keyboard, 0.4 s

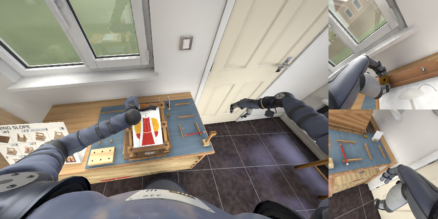R 469 571 410, 0 100 0, -74 0 67, 49, tips 15 15 124, 23 79 126, 6 79 125, -10 40 67, -21 39 60. L -174 535 446, -7 91 42, 34 42 -84, 19, tips 16 -29 124, 24 -63 125, 6 -64 125, -10 -40 60, -21 -40 54. Base. Head 6 52. Camera 1558, 0 79 61, 100 0 0

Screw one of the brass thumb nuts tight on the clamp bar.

L> d1 f1 k2 e40 j19 x15 thumb -1 4 2 index 1 -1 1 middle 0 -3 1 ring 0 -1 -2 little -1 -1 -2
